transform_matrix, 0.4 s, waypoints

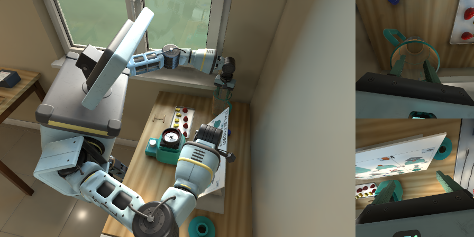R 470 -198 250, 1 1 -100, -20 -98 -1, 108. L 664 339 152, 0 0 -100, -86 50 0, 48. Base. Camera 337 -618 1005, 4 68 -74, 100 -5 1
right matrix: 0.979 -0.203 0.011 0.470 -0.203 -0.979 0.006 -0.198 0.009 -0.008 -1.000 0.250; gripper: 0.108
left matrix: -0.502 -0.865 0.000 0.664 -0.865 0.502 0.001 0.339 -0.001 0.001 -1.000 0.152; gripper: 0.048
base: 0.000 0.000 0.000

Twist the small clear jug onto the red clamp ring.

right matrix: 0.979 -0.203 0.011 0.470 -0.203 -0.979 0.006 -0.198 0.009 -0.008 -1.000 0.251
left matrix: -0.479 -0.878 0.009 0.665 -0.878 0.479 -0.002 0.339 -0.003 -0.009 -1.000 0.127; gripper: 0.078
